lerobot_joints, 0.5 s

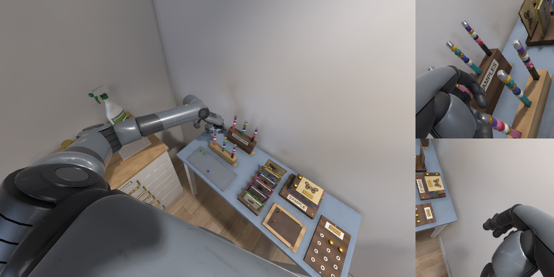R joints 62 138 -79 68 -43 86 112, 254 -681 1362, -26 -12 -96, 93 24 -28, 96, tips 17 -13 122, 29 106 123, 6 107 125, -18 107 121. L joints 33 51 -45 94 73 -50 -25, 596 175 957, 1 1 -100, -53 85 0, 11, tips 17 -27 107, 26 -65 109, 6 -44 74, -13 -40 66. Torso joints 813. Base. Head 22 53. Camera 119 27 1560, 56 22 -80, 37 -93 0
{"right_j1.pos": 61.8, "right_j2.pos": 138.2, "right_j3.pos": -79.1, "right_j4.pos": 68.0, "right_j5.pos": -42.9, "right_j6.pos": 86.1, "right_j7.pos": 112.1, "right_grip.pos": 100, "right_thumb_x.pos": 16.8, "right_thumb_y.pos": -12.7, "right_thumb_z.pos": 121.9, "right_index_x.pos": 29.1, "right_index_y.pos": 106.0, "right_index_z.pos": 123.5, "right_middle_x.pos": 5.6, "right_middle_y.pos": 107.0, "right_middle_z.pos": 124.6, "right_ring_x.pos": -18.0, "right_ring_y.pos": 106.8, "right_ring_z.pos": 121.1, "left_j1.pos": 33.2, "left_j2.pos": 50.8, "left_j3.pos": -45.2, "left_j4.pos": 93.6, "left_j5.pos": 73.4, "left_j6.pos": -50.2, "left_j7.pos": -24.8, "left_grip.pos": 11, "left_thumb_x.pos": 17.2, "left_thumb_y.pos": -26.8, "left_thumb_z.pos": 107.1, "left_index_x.pos": 25.6, "left_index_y.pos": -65.1, "left_index_z.pos": 109.1, "left_middle_x.pos": 5.6, "left_middle_y.pos": -43.5, "left_middle_z.pos": 73.8, "left_ring_x.pos": -13.1, "left_ring_y.pos": -40.1, "left_ring_z.pos": 65.9, "t1.pos": 813.2, "forward.pos": 0.0, "left.pos": 0.0, "turn_left.pos": 0.0, "pan.pos": 21.8, "tilt.pos": 52.9}

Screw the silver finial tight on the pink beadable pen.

{"right_j1.pos": 61.8, "right_j2.pos": 138.2, "right_j3.pos": -79.1, "right_j4.pos": 68.0, "right_j5.pos": -42.9, "right_j6.pos": 86.1, "right_j7.pos": 112.1, "right_grip.pos": 100, "right_thumb_x.pos": 16.8, "right_thumb_y.pos": -12.7, "right_thumb_z.pos": 121.9, "right_index_x.pos": 29.1, "right_index_y.pos": 105.9, "right_index_z.pos": 123.5, "right_middle_x.pos": 5.6, "right_middle_y.pos": 107.0, "right_middle_z.pos": 124.6, "right_ring_x.pos": -18.0, "right_ring_y.pos": 106.8, "right_ring_z.pos": 121.1, "left_j1.pos": 33.1, "left_j2.pos": 51.1, "left_j3.pos": -45.0, "left_j4.pos": 93.9, "left_j5.pos": 73.6, "left_j6.pos": -50.3, "left_j7.pos": -24.8, "left_grip.pos": 12, "left_thumb_x.pos": 17.3, "left_thumb_y.pos": -26.7, "left_thumb_z.pos": 107.2, "left_index_x.pos": 25.9, "left_index_y.pos": -65.1, "left_index_z.pos": 109.1, "left_middle_x.pos": 5.6, "left_middle_y.pos": -43.7, "left_middle_z.pos": 75.2, "left_ring_x.pos": -13.1, "left_ring_y.pos": -40.1, "left_ring_z.pos": 66.9, "t1.pos": 813.2, "forward.pos": 0.0, "left.pos": 0.0, "turn_left.pos": 0.0, "pan.pos": 21.8, "tilt.pos": 52.9}
